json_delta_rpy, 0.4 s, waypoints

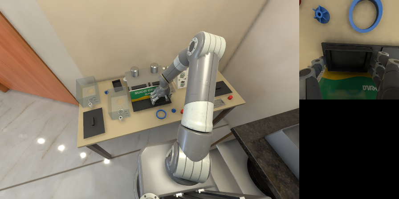R 599 -39 52, 11 2 -99, -12 99 0, 129, tips 0 -79 176, 30 73 178, 0 73 178, -30 73 178. Base. Camera 11 146 920, 56 -8 -82, -15 -99 0

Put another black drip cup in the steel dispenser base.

{"arm": {"position": {"x": 0.1, "y": -0.1, "z": 0.3}, "rotation": {"roll": -0.1, "pitch": 0.0, "yaw": 0.0}, "grip": 0.93, "thumb": {"thumb_x": 0.0, "thumb_y": -4.3, "thumb_z": -0.1}, "index": {"index_x": 0.0, "index_y": 9.0, "index_z": 0.0}, "middle": {"middle_x": 0.0, "middle_y": 9.0, "middle_z": 0.0}, "ring": {"ring_x": 0.0, "ring_y": 7.0, "ring_z": 0.0}}}
